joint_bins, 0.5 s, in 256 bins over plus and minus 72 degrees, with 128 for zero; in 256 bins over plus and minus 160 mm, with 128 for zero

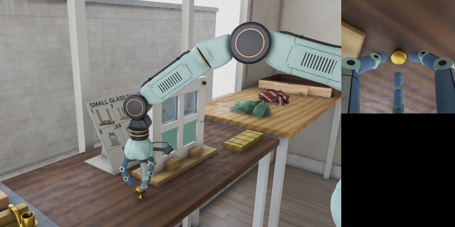R joints -40 62 60 -6 53 -60, 476 428 54, 0 -1 -100, -25 97 -1, 44, tips 0 -30 146, 26 15 147, -26 15 147. Torso joints 286. Base. Camera -266 849 525, 78 -56 -28, -58 -81 1

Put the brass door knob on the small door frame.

128 130 127 128 127 128 78 128 128 128 128 128 128 128 128 128 128 128 128 128
